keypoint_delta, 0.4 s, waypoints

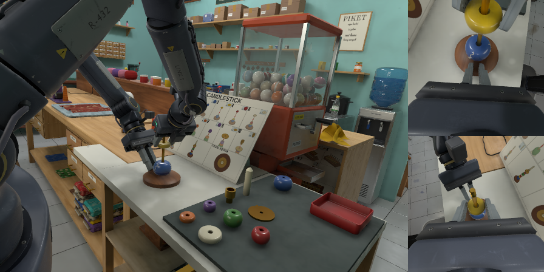R -104 226 742, -37 71 60, 85 0 53, 42. L -142 321 771, 53 76 -39, -59 0 -80, 13. Base. Camera 355, 2 26 97, 100 -9 0

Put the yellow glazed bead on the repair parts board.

R505393493504500502495500496 L500507499502501505496501498 B500500500
